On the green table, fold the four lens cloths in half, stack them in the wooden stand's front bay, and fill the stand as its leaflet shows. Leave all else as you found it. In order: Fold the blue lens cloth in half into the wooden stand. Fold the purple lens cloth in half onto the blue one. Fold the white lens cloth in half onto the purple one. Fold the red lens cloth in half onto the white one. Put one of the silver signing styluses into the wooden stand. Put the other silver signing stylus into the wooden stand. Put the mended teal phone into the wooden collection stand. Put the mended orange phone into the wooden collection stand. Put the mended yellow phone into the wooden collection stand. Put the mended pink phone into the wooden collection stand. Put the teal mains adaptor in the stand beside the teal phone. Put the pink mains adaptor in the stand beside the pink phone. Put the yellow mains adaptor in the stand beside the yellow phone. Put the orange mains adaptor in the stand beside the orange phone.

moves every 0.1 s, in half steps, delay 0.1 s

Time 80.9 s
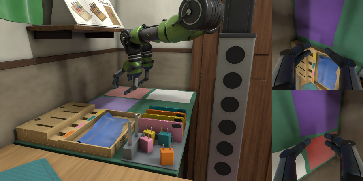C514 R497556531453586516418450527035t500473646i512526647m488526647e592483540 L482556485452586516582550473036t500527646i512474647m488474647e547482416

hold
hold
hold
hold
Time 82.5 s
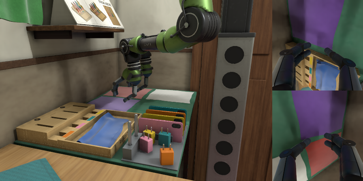C514 R496566532453587516418450527035t500473646i512526647m488526647e592492540 L481566486452586516582550473036t500527646i512474647m488474647e547491416

hold
R494504503498500498500 L496504504500500498500
R485508506498500496500 L485508506499500494500
R475514511497500492500 L473514511497500490500
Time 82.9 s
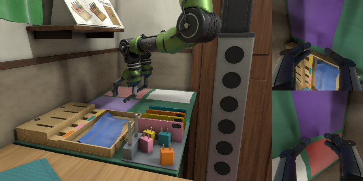C514 R495566532453587516418451528035t500473646i512526647m488526647e591493540 L480566486453587516582549473036t500527646i512474647m488474647e546491418

R466522512496500485500 L462520514496500485500
R456526515494500481500 L454526519494500481500
R452530519494500479500 L449530521492500479500
R450528519492500477500 L447530520492500477500
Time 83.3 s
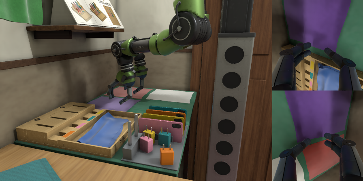C514 R489570534461591513413459529035t500473646i512526647m488526647e580494538 L474570489461591513587541471036t500527646i512474647m488474647e540493427

R452526519492500477500 L447528520493500475500
R452524517491500475500 L450524519493500475500
R454522517491500473500 L452522517491500473500
R456520515491500473500 L456520515491500473500
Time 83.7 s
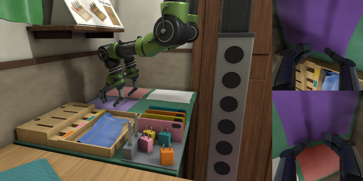C514 R481575537474596508409473531035t500473646i512526647m488526647e563494538 L466575492474596509591527470036t500527646i512474647m488474647e528494439

R460518516491500473500 L458518516491500473500
R464518512491500473500 L462518512491500473500
R471518511493500473500 L469518511491500475500
R477518508492500477500 L477516508492500477500
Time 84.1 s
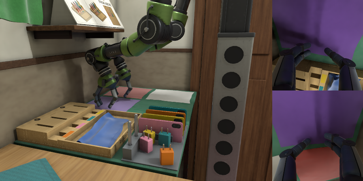C514 R475579539489599503406489531035t500473646i512526647m488526647e546490539 L459579494490599504594511468036t500527646i512474647m488474647e514492449

R483514506494500481500 L483514506494500481500
R492512503496500485500 L490512503496500485500
R496508502497500490500 L496508502497500490500
L498504500
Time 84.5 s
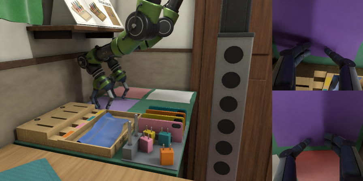C514 R473581540499600501405498532035t500473646i512526647m488526647e535486540 L457581495499600501595501468036t500527646i512474647m488474647e505488454

hold
hold
R502498500
hold
hold
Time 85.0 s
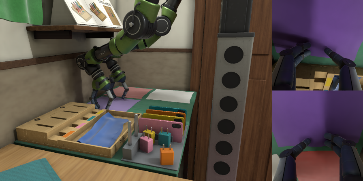C514 R473581540500600500405500532035t500473646i512526647m488526647e533485540 L457581495500600500595500468036t500527646i512474647m488474647e504488455

R502500500 L502500500
R502502500 L502502500
R502504500
R502504500
R502504500t500505500i500495500m500495500 Lt500495500i500505500m500505500
L502502500
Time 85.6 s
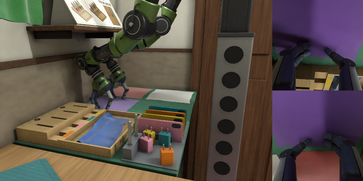C514 R473582540500600500405500532035t500473645i512526647m488526647e533485540 L457582495500600500595500468036t500527646i512474647m488474647e504488455

R502504500i500495500 Lt500495500i500505500
Rt500500499i500495500m500494500 Lt500495500i500505500m500505500
Rt500499500i500495500 Lt500495500i500505500m500506500
R502504500i500495500m500494500 L502504498t500494500i500505500
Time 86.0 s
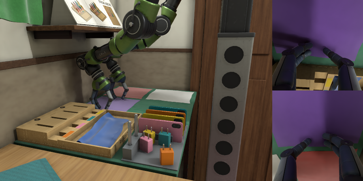C514 R473582540500600500405500532030t500474646i512520647m488524647e532484540 L457582495500600500595500468026t500522646i512480647m488476647e504488455

R504502498i500495500m500499500 Lt500494500i500506500m500501500
Ri500495500 Lt500494500i500505500
Ri500495500 L504502498t500494500i500506500
R504504498i500495500 Lt500499500i500506500
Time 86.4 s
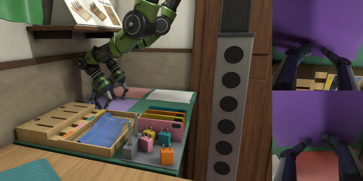C514 R473582540499600500405499532028t500474646i512514647m488523647e532485540 L457581495500600500595500468019t500517646i512486647m488476647e504488455

Ri500495500 Lt500500499i500506500
Ri500495500 Li500506500
Ri500495500 Li500506499
Ri500495500 Li500506500
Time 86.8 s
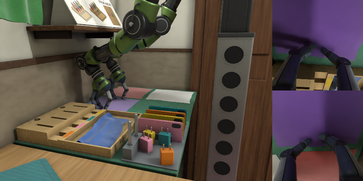C514 R473582540500600500405500532025t500474646i512508647m488523647e532485540 L457582495500600500595500468015t500517646i512493647m488477647e504488455

Ri500495500 Li500506500
Ri500494500 Li500503500m500501500
Rt500502499i500499499m500498499 Lt500490496i500507496m500509497
Rt500512496i500492495m500490497 L504502498t500480491i500514492m500517495
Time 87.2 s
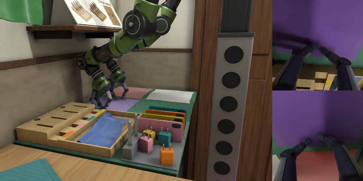C514 R473582540500600500405499532023t500473646i512504647m488523647e532485540 L457582495500600500595501468012t500516645i512497647m488478647e504488455

Rt500523491i500485491m500483494 L504502498t500474486i500519488m500523491
Rt500528488i500481489m500478492 Lt500480489i500516491m500517493
R502498500t500520491i500485492 Lt500507505i500498502m500494504
Ri500486494m500489497 Lt500507507i500498503m500494506
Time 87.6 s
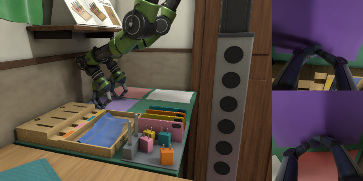C514 R473582540500600500405500532000t500492639i512495642m488506641e532485540 L457582495500600500595500468000t500502639i512502644m488495641e504488455

Rt500511496 Lm500495505
Rt500511496i500485493m500495499 Lt500501503m500501502
Rt500512495i500490493m500494498 Lt500498502m500503501
Rt500513494 Lt500497501m500504500
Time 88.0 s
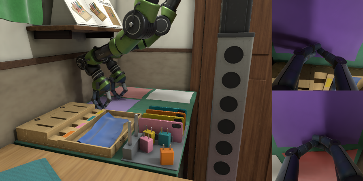C514 R473582540500600500405500532000t500494640i512494643m488502641e532485540 L457582495500600500595500468000t500506645i512501646m488490646e504488455

Rt500512494i500491493 Lt500497501m500505500
R502494498t500493506i500510504m500506506 L502498498t500497500m500505500
R502486498t500489505i500518504m500513505 L502492498t500504500i500494500m500503500
R502484498t500481505i500522503m500520504 L502490498t500513500i500484499m500494499
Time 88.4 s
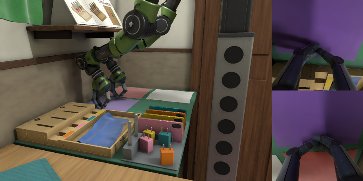C514 R473582540500600500405500532000t500493642i512499644m488504644e533485540 L457581495500600500595500468000t500502645i512498648m488492647e504488455

R502488498t500476502i500530502m500523502 L502490500t500521500i500478499m500484498
R502492498t500473501i500531501m500528501 Lt500524500i500478499m500476499
Ri500524500 Lt500527500i500473500m500472500
Lt500521500i500480500
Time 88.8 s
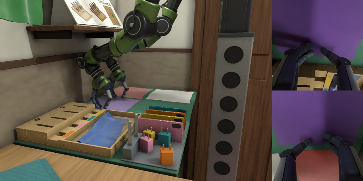C514 R473580540500600500405500532047t500466645i512531648m488530647e534485540 L457580495500600500595500468030t500524645i512478646m488477646e504488455

Rt500496500 Li500486500
hold
hold
hold
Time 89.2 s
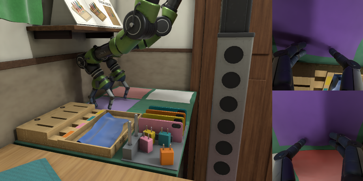C514 R473580540500600500405500532064t500459645i512540647m488539647e534485540 L457580495500600500595500468063t500541645i512461646m488461646e504488455

hold
R502502500498500500500 L502500498498500500500
R502504502 L502502498
R502506502 L502504498
R502506500 L500506500
hold
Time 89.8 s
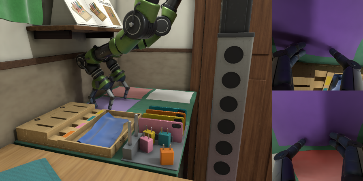C514 R473581540500600499405500532064t500459645i512540647m488539647e533485541 L457581495500600500595500468063t500541645i512461646m488461646e504488455

R502502500
hold
L502498498
hold
hold
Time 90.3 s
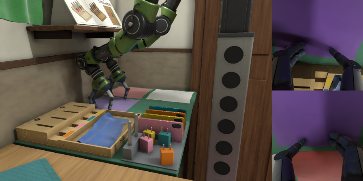C514 R473581541500600499405500532064t500459645i512540647m488539647e533485541 L457581495500600500595500468063t500541645i512461646m488461646e503488455

R502500498 L502500500
R502502498 L502502500
R502504498 L502502500
R502506500
R502508500m500501500 L502502498
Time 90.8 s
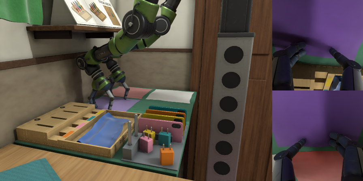C514 R473582540500600499405500532064t500459645i512540647m488539647e532484541 L457582495500600499595500468063t500541645i512461646m488461646e503488456

hold
R504504498 L502502500m500499501
Rm500502500 L502504500
Rt500505500i500495500m500495500 Lt500495500i500505500m500505500
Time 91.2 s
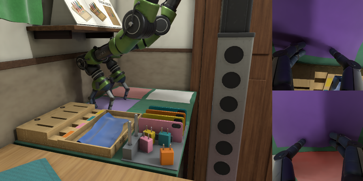C514 R473582540499600500405499532064t500459645i512540647m488539646e532484541 L457582495500600500595500468063t500541645i512461646m488461646e503487456

hold
Li500505500m500505500
Rt500505500i500495500 Lt500495500i500505500
Rt500505500i500495500m500495500 Lt500495500m500505500
Rt500505500m500500501 Lt500495500i500505500m500500501
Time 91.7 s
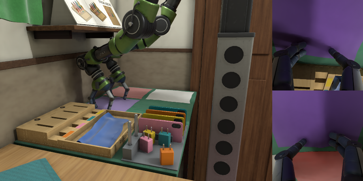C514 R473582540499600500405499532059t500462646i512538647m488538646e532484541 L456582495500600500595500468058t500538646i512463647m488462646e503487456

Rt500505500i500495500 L504502498t500495500
Rt500505500i500495500 Lt500495500i500505500
Rt500505500i500495500 L504504498t500495500i500505500
R502504500t500505500i500495500 Lt500495500i500505500
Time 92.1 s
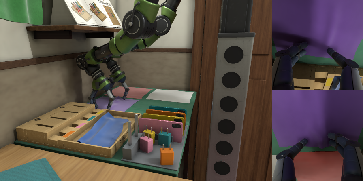C514 R473582540499600500405499532054t500465646i512534647m488539647e532485540 L457582495500600500595500468053t500534646i512467647m488461647e503488456

Rt500505500i500495500 Lt500495500i500505500
Rt500505500i500495500 Lt500494500i500505500
Rt500506500i500495500 Li500505500
R502502500i500494500 Lt500494500i500505500
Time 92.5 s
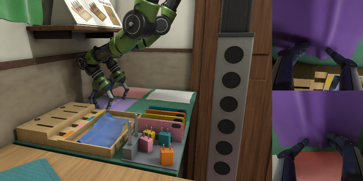C514 R473582540500600500405500532049t500468646i512530647m488539647e532484541 L457582495500600499595500468047t500531646i512472647m488461647e503488456

Rt500506500i500494500 L500502500t500499500i500505500m500501500
R502504500t500506500i500494500 Li500505500
Rt500506500i500494500 L500504500t500500499i500505500
Rt500507500i500494500 Li500505500
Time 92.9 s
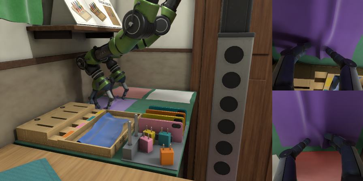C514 R473582540500600499405500532043t500472646i512524647m488539647e532484541 L457582495500600499595500468045t500531646i512477647m488461647e503487456

Rt500502499i500494500 Li500505500
R502504500i500494500m500499500 Li500505500m500499500
Ri500494500 Li500506500
R502502500i500494500
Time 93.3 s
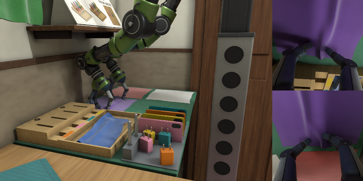C514 R473582540500600500405500532038t500473646i512519647m488538647e532484541 L456582495500600500595500468042t500530645i512480647m488462647e503487456

Ri500493500m500501500 Lt500496499i500504498m500504499
R504504498i500493499 Lt500485496i500512496m500513498
R506504499t500510497i500491496m500492499 Lt500475491i500519492m500521496
R506504499500500498500t500521493i500484493m500483497 Lt500475490i500520492m500523495
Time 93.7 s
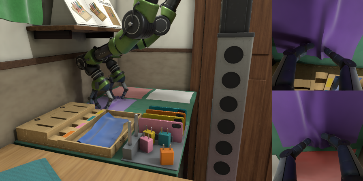C514 R472582541499600499405500532035t500474645i512516647m488538647e532485541 L456582495500600500595500468021t500518642i512489644m488470645e503488456

R506504499t500528488i500478490m500476495 L504502498t500481493i500516494m500520496
Rt500522490i500482492m500478495 Lt500488496i500512496m500513497
Rt500514494i500486495m500483496 L502502498i500513496m500509498
R502502500t500511496i500485495 Lt500488495i500515495m500507499
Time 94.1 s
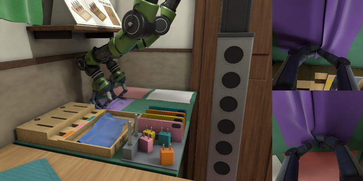C514 R473582540500600500405500532000t500495638i512504643m488517643e532484541 L457582495500600500595500468000t500507639i512496642m488488641e503487456

Rt500511496i500484494m500491498 L502502498t500487495i500516494
R504504500t500513495i500484493m500491498 Lt500486494i500516494m500506499
Rt500514494i500483492m500491497 L502504500t500485493i500517493m500507498
Ri500482492m500490497 Li500518492m500508497
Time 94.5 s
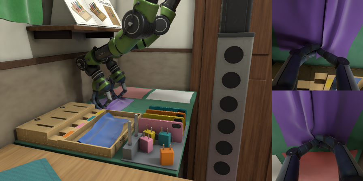C514 R473582540500600499405500532000t500495640i512504644m488516644e531484541 L457582495500600500595500468000t500507640i512497644m488489643e503487456

Rt500514493i500481491 Lt500484492
R504506500t500515493 L502504498i500518492
Ri500480490m500489496 Lm500508497
Rt500514493 Li500519491m500509496
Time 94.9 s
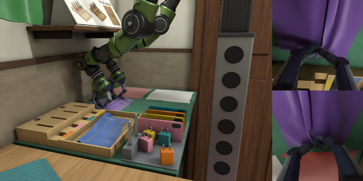C514 R473582540500600499405500532000t500497640i512502645m488515644e531484541 L457582495500600500595500468000t500507641i512497644m488489643e503487456

hold
Rt500515492m500489496 Lt500483491
Ri500480490
hold
Rm500488496
R508504501502500500500 L502502498500500502500
R508500501502500502500m500488495 L504498496500500504500
R510496501504500504500t500516491i500480489 L507494495501500506500
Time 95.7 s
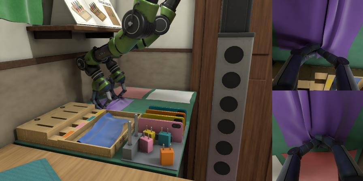C514 R473582540499600500405499532000t500497640i512502646m488514644e532484540 L457582495500600500595500468000t500507641i512497645m488490643e503488455

R512490501503500508500 L511488493503500510500
R516484502507500513500t500515492i500480489m500488495 L513482493504500515500
R518478500506500517500 L517478492504502519500t500483491i500520490m500508497
R523476496508500519500 L521476490506502521500
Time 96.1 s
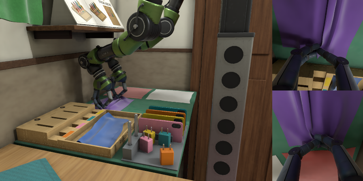C514 R474580540493600502405493532000t500499640i512500645m488513644e540488540 L458580494493600502595507468000t500506641i512497646m488491642e510490451

R525476495508500523500t500515492m500488495 L525476491508500523500t500483491
R529476493509500525500i500480489 L527476489507500525500i500521489m500508497
R531476491509500527500 L530476487507500527500
R533474492509500527500 L532474487507500527500t500482491
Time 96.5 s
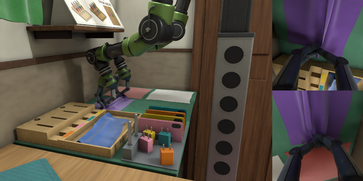C514 R477576539480598506407479531000t500499640i512500646m488513644e555492538 L462576493480598506593521469000t500506642i512497646m488492642e521493443

R537472490509500527500t500515491 L536472488509500527500t500482490
R540468488511500527500 L538468484509500529500i500522489
R544466487511500529500 L542466482509500529500t500481489i500522488m500509496
R546464485511500529500 L544464481509500529500
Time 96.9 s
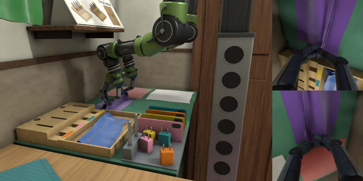C514 R483572537466593512412464530000t500499640i512500646m488512644e570494537 L467572491466593511588536470000t500506642i512497647m488492643e533494434

R550462485509500527500 L546462481509500527500i500522488
R550460485508500523500 L549460479507500525500
R548458483506500521500 L547458479508500521500
R546454481506500517500t500514492m500490496 L547454479506500517500
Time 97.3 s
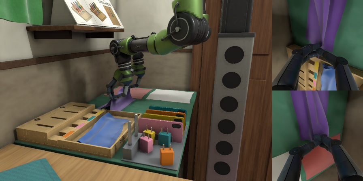C514 R490565535454587516417451528000t500500640i512498645m488510643e586493539 L474565488453587515582549472000t500505642i512498646m488492642e543493423

R547452479504500515500 L545452479504500515500
R547450477503500512500 L545450477503500512500
R545448477503500510500t500515491m500490495 L545448475503500510500
R543446474 L543446472
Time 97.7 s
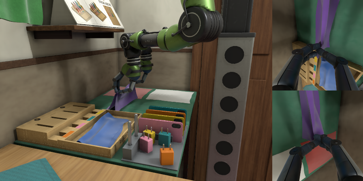C514 R497557531448583518421445527000t500501640i512498645m488510643e596491542 L481557485447583517579556473000t500505642i512498646m488492642e549490413

R541446472502500504500 L541446470502500504500
R537446470 L537446470
R534448467 L534448467
R530452467 L528450467
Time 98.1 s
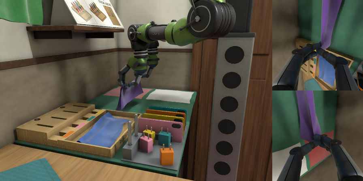C514 R503549526446582518422443526000t500501640i512498645m488509643e602489546 L487549480445582518578557474000t500505642i512498646m488492642e553486404

R526456469 L524456468
R519464474 L519464474
R514474481 L514474479
R507484489 L509484487
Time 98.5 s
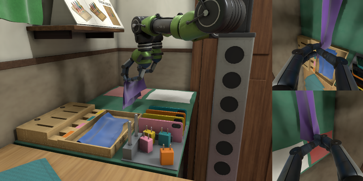C514 R506542522446582518422443526000t500501640i512498645m488509643e602489550 L490542475446582518578557474000t500505642i512498646m488492642e557483400

hold
hold
hold
hold
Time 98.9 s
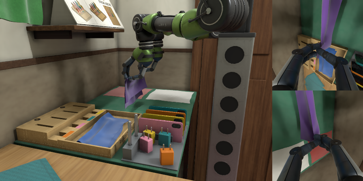C514 R507541521446582518422443526000t500501640i512498645m488509643e602489550 L491541474446582518578557474000t500505642i512498646m488492642e557483399

hold
hold
hold
hold
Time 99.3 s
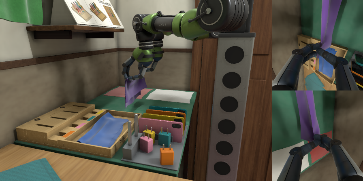C514 R507541521446582518422443526000t500501640i512498645m488509643e602489550 L491541474445582518578557474000t500505642i512498646m488492642e557483399

hold
hold
R502500500
hold
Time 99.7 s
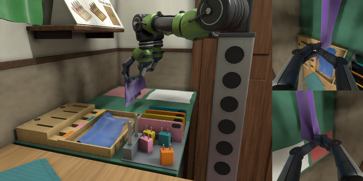C514 R507541521446582518422443526000t500501640i512498645m488509643e602489550 L491541474446582518578557474000t500505642i512498646m488492642e557483399

hold
L500500500
R500500502 L498500502 B499500502
R499500506500502500500 L497500506500502500500 B499500504
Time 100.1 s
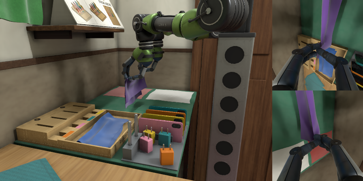C514 R507541521446582518422443526000t500501640i512498645m488509643e602489550 L491541474445582517578557474000t500505642i512498646m488492642e557483399

R501500508 L497500510500504500500 B498500506
R501500512500504500500 L494500515 B497501509
R502500516500506500500 L492498519500506500500 B496501511
R502498520500508500500 L489498523500506500500 B496501513
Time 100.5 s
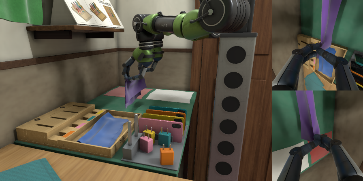C514 R507542521446582518422443526000t500501640i512498645m488509643e602489549 L491541474445582517578557474000t500505642i512498646m488492642e559484399

R502498522500508500500 L489500527500508500500 B495500515
R501500526500508500500 L489500531500508500500 B494500518
R503500530502510500500 L486500535500510500500 B494501519
R503500532502510502500 L486498539500510500500 B494501520
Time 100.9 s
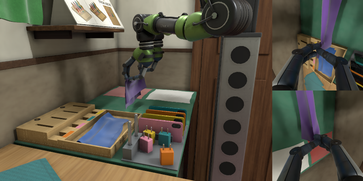C514 R507542520446582517422443525000t500501640i512498645m488509643e602488549 L491541473445582517578557475000t500505642i512498646m488492642e562486401

R501498532502512502500 L484498540500512500500 B493501521
R500498534500512500500 L482500540500512500500 B492501522
R502498536500512500500 L481500542502512500500 B492501523
R504500539500512500500 L481500542502512500500 B493501523
